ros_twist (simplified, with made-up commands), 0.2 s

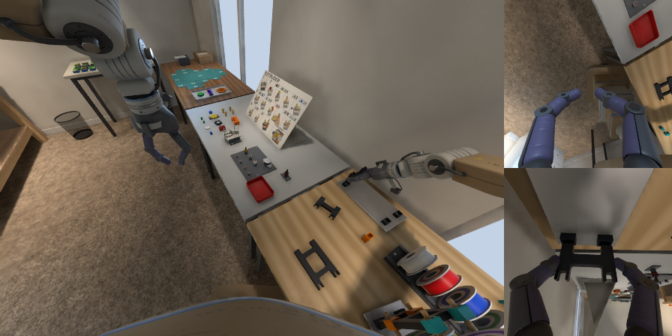R 572 -437 848, 51 27 -82, -46 89 0, 80, tips 0 -51 146, 0 46 146. L 403 216 1092, 0 0 -100, 0 -100 0, 20, tips 0 19 146, 0 -18 147. Base. Camera 99 1 1406, 67 2 -74, 3 -100 0

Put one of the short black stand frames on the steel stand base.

right_twist: {linear: {x: 0.004, y: -0.003, z: -0.006}, angular: {x: 0.00, y: 0.00, z: 0.00}}
right_gripper: {position: 0.065}
right_thumb: {thumb_x: 0.000, thumb_y: 0.000, thumb_z: 0.000}
right_index: {index_x: 0.000, index_y: 0.000, index_z: 0.000}
left_twist: {linear: {x: 0.000, y: 0.000, z: 0.000}, angular: {x: 0.00, y: 0.00, z: 0.00}}
left_gripper: {position: 0.020}
left_thumb: {thumb_x: 0.000, thumb_y: 0.000, thumb_z: 0.000}
left_index: {index_x: 0.000, index_y: 0.000, index_z: 0.000}
cmd_vel: {linear: {x: 0.000, y: 0.000}, angular: {z: 0.00}}
